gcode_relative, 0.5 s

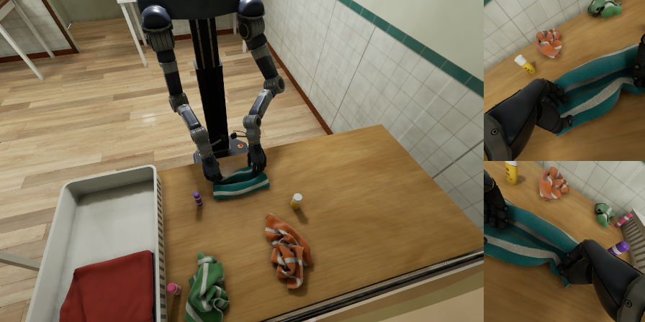R 567 -88 823, 0 17 -98, 100 0 0, 0, tips 14 46 123, 22 51 126, 4 56 126, -12 44 119, -27 49 109. L 565 78 832, 2 -18 -98, -99 -15 0, 29, tips 15 -26 124, 21 -70 125, 4 -70 125, -13 -71 121, -27 -73 109. Base. Camera 1154 -122 1733, -58 15 -80, 26 96 -1

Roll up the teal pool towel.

T2 G91 G1 X-0.2 Y-0.2 Z-8.9 A0.0 B0.0 C0.0 S31.2
T2 M100 (thumb) 0.2 1.6 0.0
